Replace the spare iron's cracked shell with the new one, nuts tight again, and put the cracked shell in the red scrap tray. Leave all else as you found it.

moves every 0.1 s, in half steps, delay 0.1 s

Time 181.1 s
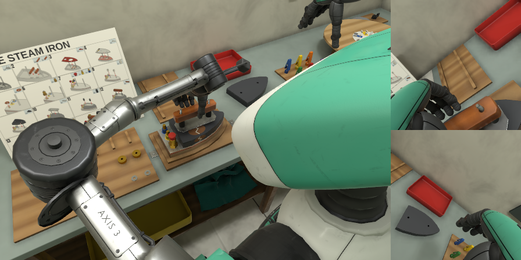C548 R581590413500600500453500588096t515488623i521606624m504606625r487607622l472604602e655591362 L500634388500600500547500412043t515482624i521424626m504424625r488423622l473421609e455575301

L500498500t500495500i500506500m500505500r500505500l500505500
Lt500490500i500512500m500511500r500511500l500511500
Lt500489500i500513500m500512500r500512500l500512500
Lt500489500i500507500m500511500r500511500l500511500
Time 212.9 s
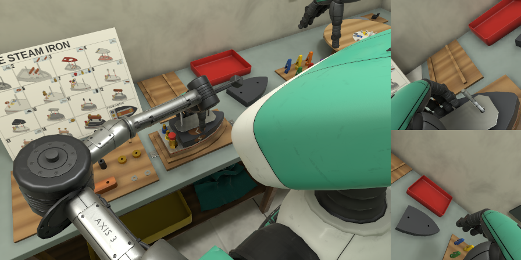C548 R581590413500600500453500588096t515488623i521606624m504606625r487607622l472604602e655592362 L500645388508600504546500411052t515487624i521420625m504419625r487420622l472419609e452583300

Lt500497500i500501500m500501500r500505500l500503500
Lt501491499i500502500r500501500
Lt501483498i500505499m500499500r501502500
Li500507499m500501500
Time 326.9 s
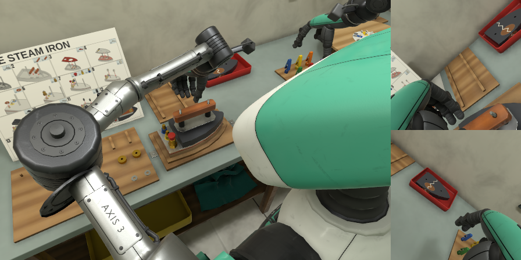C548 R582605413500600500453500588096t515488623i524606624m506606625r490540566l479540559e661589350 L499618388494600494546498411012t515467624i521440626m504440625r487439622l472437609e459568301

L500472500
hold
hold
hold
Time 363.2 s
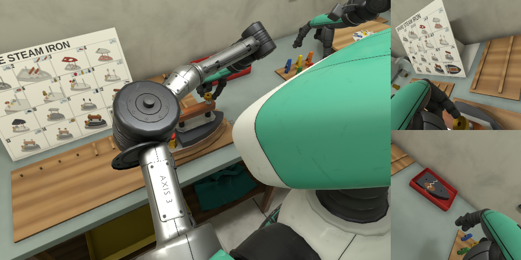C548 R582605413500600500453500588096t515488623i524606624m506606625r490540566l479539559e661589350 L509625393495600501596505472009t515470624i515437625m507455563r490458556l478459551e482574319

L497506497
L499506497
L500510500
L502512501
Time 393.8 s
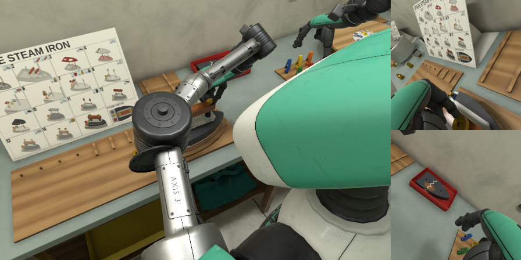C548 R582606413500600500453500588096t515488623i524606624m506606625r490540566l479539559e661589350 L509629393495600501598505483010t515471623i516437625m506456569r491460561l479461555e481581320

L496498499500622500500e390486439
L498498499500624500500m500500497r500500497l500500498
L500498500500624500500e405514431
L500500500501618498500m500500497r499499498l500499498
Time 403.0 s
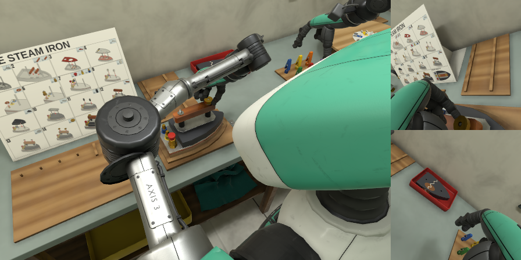C548 R582605413500600500453500588096t515488623i524606624m506606625r490540566l479539559e661589350 L509629392495600502584505445010t516472624i516438625m507457569r490460561l479461555e471579315

L500498500500570500500t499490497i501508497m500500497r500499497l500500498
L498500499501570498500t499489497i501510497m500500497l500500498
L498498499501568498500t499488496i502512496m500500497r500499498l500499498e445512458
L500498500500568500500t499486496i502514496r500499498
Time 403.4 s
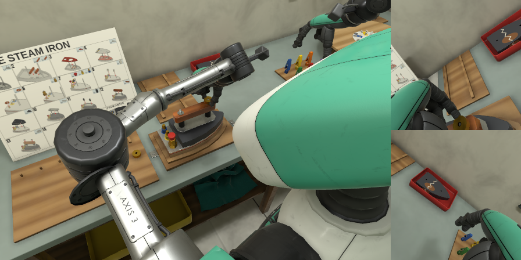C548 R582605413500600500453500588096t515488623i524606624m506606625r490540566l479539559e661589350 L509629393497600504547505412010t517472624i515437625m507457565r490459558l479461553e459581307

L500500500500568500500t499485496i503516495m500499498
L500498500501568498500r499499499l500499499e463520466
L499498502501570498500t498487496i502514495r499498499
L499500502500570500500t498486496i502516495l500499499
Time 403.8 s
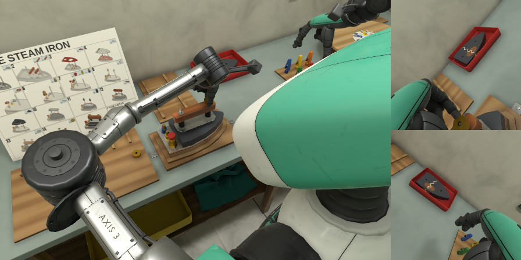C548 R582605413500600500453500588096t515488623i524606624m506606625r490540566l479539559e661589350 L509629393499600505500505400009t517471624i516437625m507456563r490458556l478459551e452584300

L500500500500568500500
L500500500500554500500
L500500500501528498500
Lt498490497i502510496
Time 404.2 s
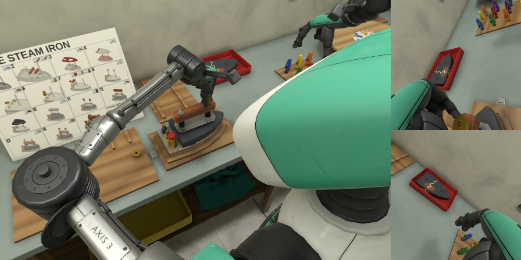C548 R582606413500600500453500588096t515488623i524606624m506606625r490540566l479539559e661589350 L509629393502600505459505409010t517471624i515438625m507456563r490457556l478458551e450590299

Lt498492498i502509497m500499500
Lt498490497i502511496
Lt499495499i501506499
Lt500499500i499500500m500501500
Lt500501500i500499500
Lt500501500i500499500
Lt500502500i500498500
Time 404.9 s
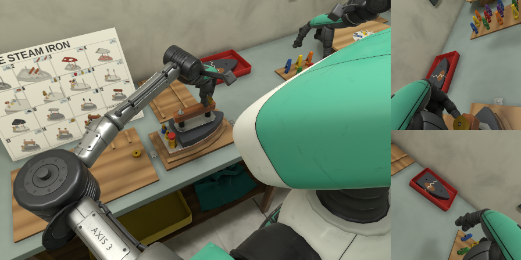C548 R582605413500600500453500588096t515488623i524606624m506606625r490540566l479539559e661589350 L509629393502600505459505409013t517474624i515435625m507456563r490457556l478458551e450590299

Lt500503500i500498500
Lt499505500i500495500m500501504r500501504l500501503
Lt499503500i500495500m500501507
Lt499502500m499500509r500502507l501502506
Lm499500506
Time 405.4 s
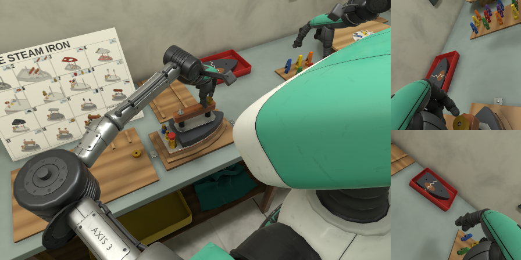C548 R582605413500600500453500588096t515488623i524606624m506606625r490540566l479539559e661589350 L509629393502600505459505409019t516477624i515430625m507457569r490459560l478460554e450590299

Lt499500500m499500504r500499503l500500503
Lr500500502l500500502
Lm500499502r500500502
Lr500501503
Lr500501501l501500501
L498498499500504500500r500501501
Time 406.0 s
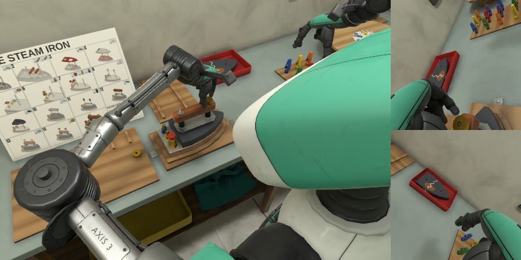C548 R582605413500600500453500588096t515488623i524606624m506606625r490540566l479539559e661589350 L509629393502600505459505409020t515477624i515429625m506456574r490459566l478461559e450590299

L498498499500508500500
L498498499500510500500t500494500i500505500
Lt500489500i500510500
Lt500489500i500511500
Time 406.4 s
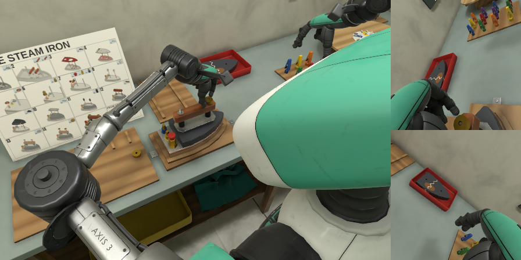C548 R582605413500600500453500588096t515488623i524606624m506606625r490540566l479539559e661589350 L509628393502600505454505411011t515472625i515435625m506456574r490460566l479461559e450591299

Lt500496499i500504499
Lt502483494i503515494m500500498r500499498l500500499
Lt504468486i506529486m500500497r500500497l500500497
Lt505461480i507536480
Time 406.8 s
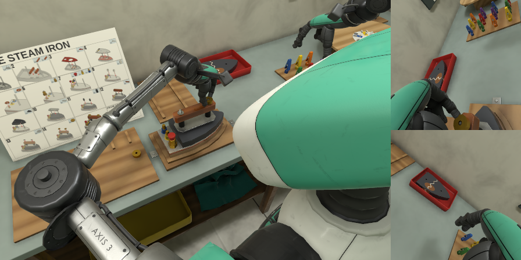C548 R582606413500600500453500588096t515488623i524606624m506606625r490540566l479539559e661589350 L509629393502600505454505411009t515470624i515437625m506456573r490460564l479461558e450591299

Li507535481m500500497r500500497
Lt505460480i508537480m500500497r500500497l501499498
Lt504461480m500500497l501499498
Lm500500497r500500497l501499498
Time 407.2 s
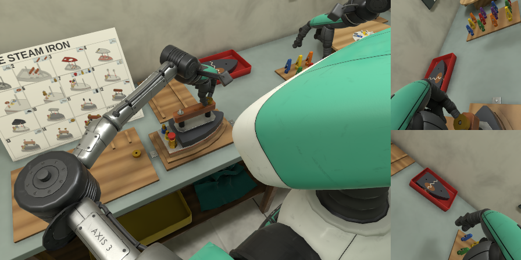C548 R582605413500600500453500588096t515488623i524606624m506606625r490540566l479539559e661589350 L509629393502600505454505411008t516469624i515437624m506456568r490460560l479460554e450591299

Lm500500497l500500498
hold
Lt502479493i504520493m500500499
Lt500501500i500501500m500500502r500500501l500500501
Li500499500m500500502
L503500499t500501500i499499500
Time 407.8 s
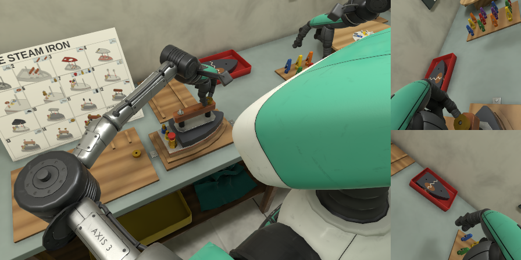C548 R582605413500600500453500588096t515488623i524606624m506606625r490540566l479539559e661589350 L509628393502600505454505411011t516472624i516435625m506456568r490460560l478460554e450591299

Lt500501500i499498500
Lt501501500i500498500
Lt500507500i500494500m500500502r500500502l500500502
Lt500506500r500499503l501501504
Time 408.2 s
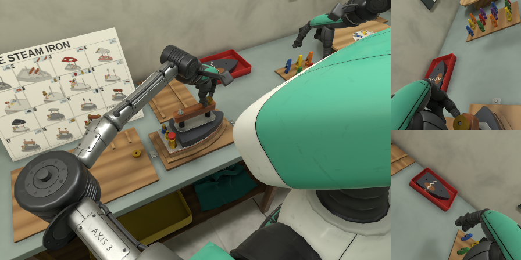C548 R582605413500600500453500588096t515488623i524606624m506606625r490540566l479539559e661589350 L509629393502600505454505411015t516474624i515432625m506456569r490460561l478460555e450591299

Lt499504500i499497500m500500502r500499503
Lm500500502r500500503l501501503
Lt500499500m500500502l500500502
Lm500500502r500500502
Lm500500502l500500501
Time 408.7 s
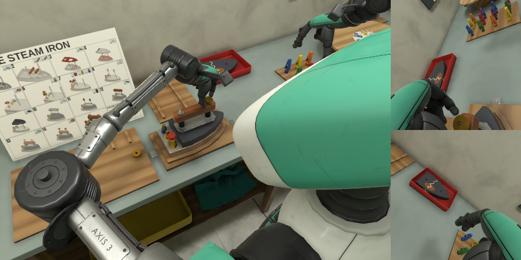C548 R582605413500600500453500588096t515488623i524606624m506606625r490540566l479539559e661589350 L509629393502600505454505411020t515477624i515429625m507456572r490459566l479461560e450591299

Lm500500502r500500501
hold
L500498500500492500500m500500502
L500498500500478500500e502480501
L500500500500466500500
L500498500500464500500
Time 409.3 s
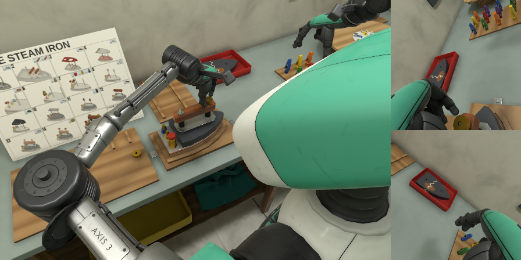C548 R582606413500600500453500588096t515488623i524606624m506606625r490540566l479539559e661589350 L509629393502600505463505407020t515477624i515429625m507456574r490460566l479461560e450588299

L501498498500472500500
L501498498500486500500
L500500500
hold
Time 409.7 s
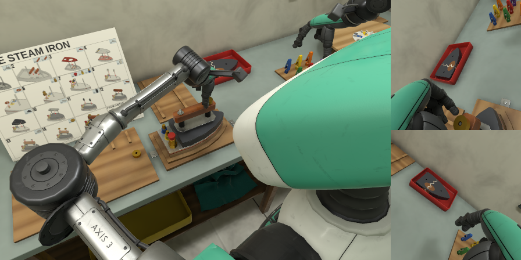C548 R582605413500600500453500588096t515488623i524606624m506606625r490540566l479539559e661589350 L509629393501600505479505402020t515477624i515429625m507456574r490460566l479461560e451586299

Lt500495500i501505500
Lt500489500i501510500
Lt500489500i501511500
Lt500491498i501508498m500500499r500500499l500500499
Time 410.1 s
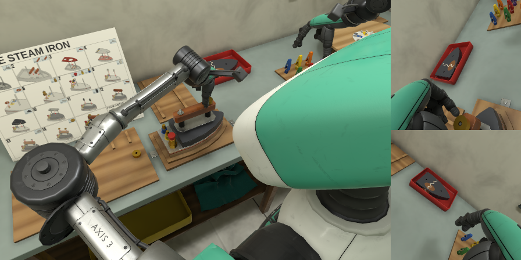C548 R582605413500600500453500588096t515488623i524606624m506606625r490540566l479539559e661589350 L509629393501600505479505402011t515472625i515435625m507456575r490460566l479461560e451586299

Lt502477491i503521491m500500497r500500497l500500497
Lt505463482i507534482l501500497
Lt505461480i507536480m500500497r500500497
Lt506460479i508537480m500500497r500500497l501499497
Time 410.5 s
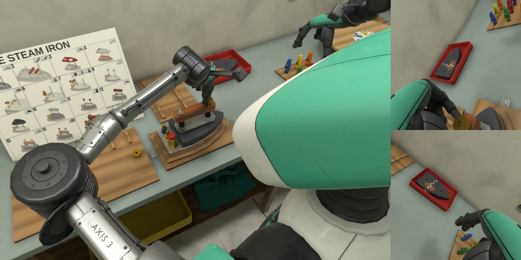C548 R582605413500600500453500588096t515488623i524606624m506606625r490540566l479539559e661589350 L509629393501600505478505402008t515469624i515437624m507456572r490460563l479461557e451586299

Lt506460480m500500497
Lm500500497r500500497
Lm500500497r500500497l500500498
L500498500500506500500
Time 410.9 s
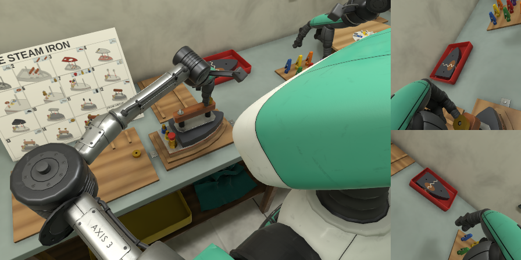C548 R582605413500600500453500588096t515488623i524606624m506606625r490540566l479539559e661589350 L509629393501600505478505402008t515469624i515437624m507456568r491460560l479460554e451586299

L500498500500520500500m500500497r500499498l500500498
L499500502500530500500
L500500500500534500500m500500497r499499498l500499499
L500498500500534500500
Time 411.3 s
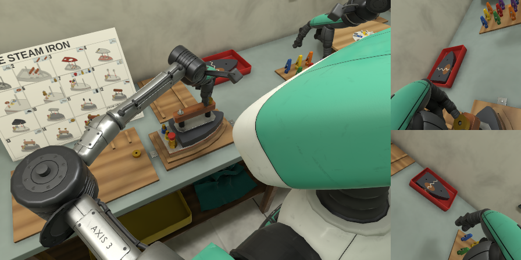C548 R582605413500600500453500588096t515488623i524606624m506606625r490540566l479539559e661589350 L509629393502600504461505408007t518469624i515437624m507456565r490459557l479460552e450589299

L500500500500534500500
L502500501500528500500t501461480m500499499r500498499l500499499e501508503
hold
hold
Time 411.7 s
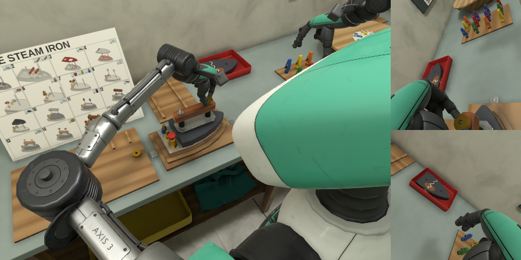C548 R582606413500600500453500588096t515488623i524606624m506606625r490540566l479539559e660590350 L509629393502600504445505416007t519469624i515437625m507455563r490458556l478459551e451591300

hold
hold
L503500499500502500500
hold
L503500499500504500500t499461480
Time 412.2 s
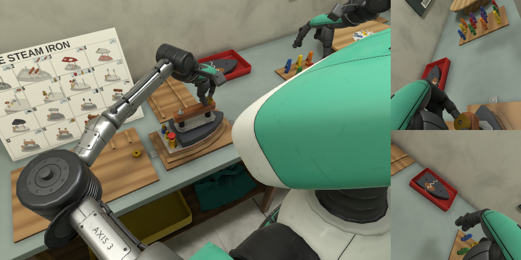C548 R582605413500600500453500588096t515488623i524606624m506606625r490540566l479539559e660589350 L509629393502600504445505417008t519469624i515437625m507455563r490457556l478458551e451591300

hold
L501500498500504500500
hold
L500500500500504500500
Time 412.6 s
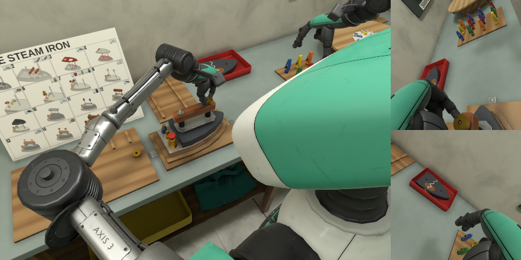C548 R582605413500600500453500588096t515488623i524606624m506606625r490540566l479539559e661589350 L509629393502600504443505418008t517468624i515436625m507455563r490457556l478458551e451591300

Lt501462480i508539479
L500500500500504500500
hold
L500500500500504500500
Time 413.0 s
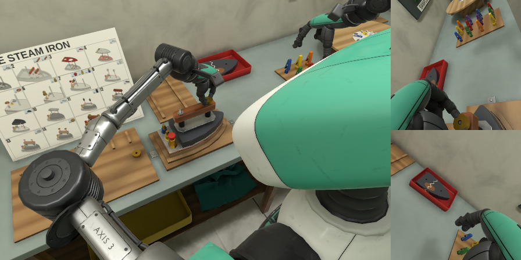C548 R582605413500600500453500588096t515488623i524606624m506606625r490540566l479539559e661589350 L509629393502600504441504419007t517468624i515436625m507455563r490457556l478458551e451592300

L500500500500504500500
L500500500500504500500
L500500500500504500500
L500500500500504500500
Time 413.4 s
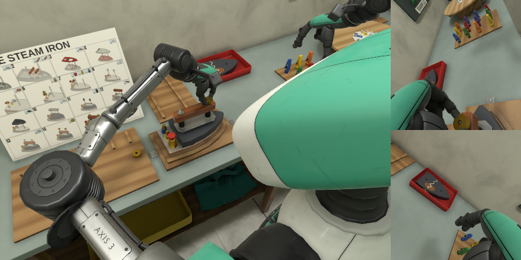C548 R582605413500600500453500588096t515488623i524606624m506606625r490540566l479539559e661589350 L509629393503600504439505421007t517468624i515436625m507455563r490457556l478458551e451592300

hold
L500500500500504500500
Lt500462481i508539478
L500500500500504500500
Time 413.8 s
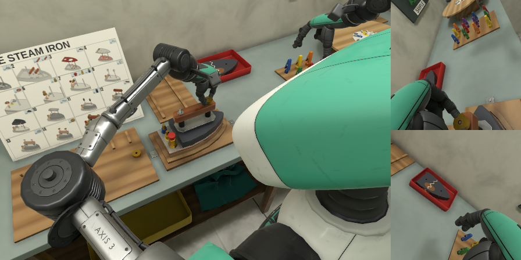C548 R582605413500600500453500588096t515488623i524606624m506606625r490540566l479539559e661589350 L509629393503600504437505422007t517468624i515436625m507455563r490457556l478458551e451592300

L500500500500504500500
L500500500500504500500
L500500500500504500500
hold
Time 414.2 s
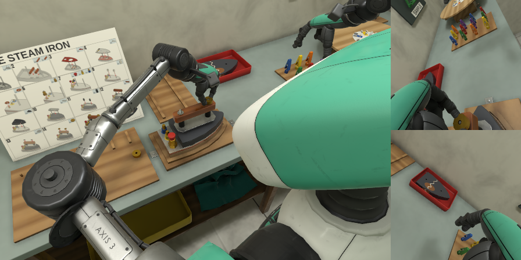C548 R582605413500600500453500588096t515488623i524606624m506606625r490540566l479539559e661589350 L509629393503600504435505424007t516468624i515436625m507455563r490457556l478458551e451593301

L500500500500504500500
hold
L500500500500504500500
hold
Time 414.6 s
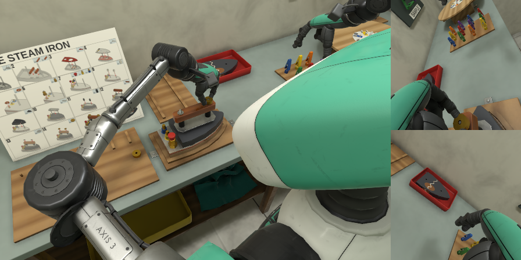C548 R582605413500600500453500588096t515488623i524606624m506606625r490540566l479539559e661589350 L509629393503600504434505425007t516468624i515436625m507455563r490457556l478458551e451593301

L500500500500504500500
L501500498500504500500
L501500498500504500500t499462481
L500500500500504500500
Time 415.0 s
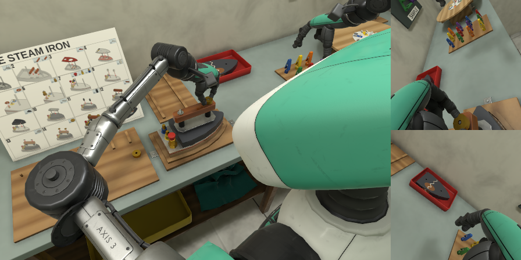C548 R582605413500600500453500588096t515488623i524606624m506606625r490540566l479539559e661589350 L509629393503600504432505426007t516468624i515436625m507455563r490457556l478458551e452594301

L500500500500504500500
hold
L498500499500502500500
hold
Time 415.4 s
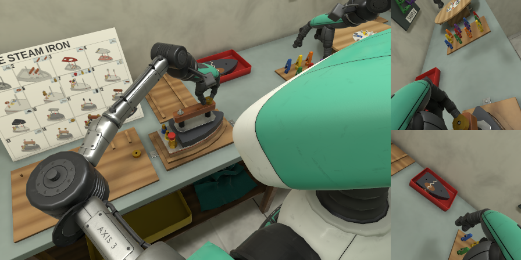C548 R582605413500600500453500588096t515488623i524606624m506606625r490540566l479539559e661589350 L509629393503600504431505428007t513468624i515436625m507455563r490457556l478458551e452594301

L497500501500502500500
hold
Lt504463481
Lt503471488i506531486
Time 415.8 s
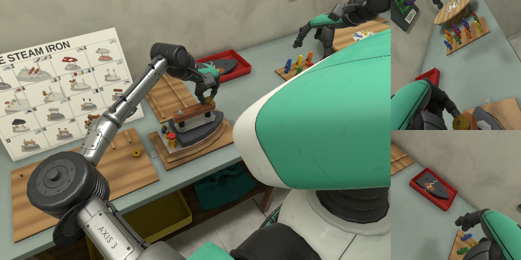C548 R582605413500600500453500588096t515488623i524606624m506606625r490540566l479539559e661589350 L509629393503600504430505429009t513469624i515435625m507455563r490457556l478458551e452594301

Lt501490497i502511497
Lt500501500i500499500
L498500499
Lt499501500i500499500
Lt499502500i500499500
Lt499507500i500495500m500501502r500501501l500501501
Lt501508500i500493500m500501505r500501502
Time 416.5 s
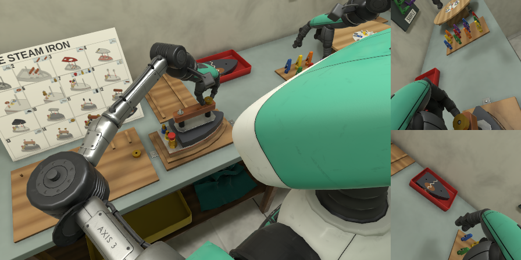C548 R582605413500600500453500588096t515488623i524606624m506606625r490540566l479539559e660589350 L509629393503600504430505429012t513471624i515433625m507455563r490457556l478458551e452594301

Lt502505500m500502507r500502506l501502505
L500498500i500499500m499501507r500501504l501501503
Li500502500m499500506r500503504l500501503
Lr500502503l500501504
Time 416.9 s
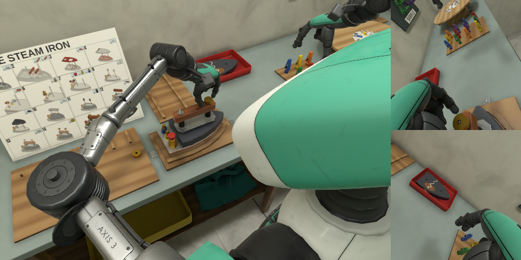C548 R582605413500600500453500588096t515488623i524606624m506606625r490540566l479539559e660589350 L509629393503600503430505429020t514477624i515427625m506457571r490459561l479460555e452594301

Lr500501503
Lm500500501r500500502l501500503
Lm500500501
L500500500500496500500r500499501
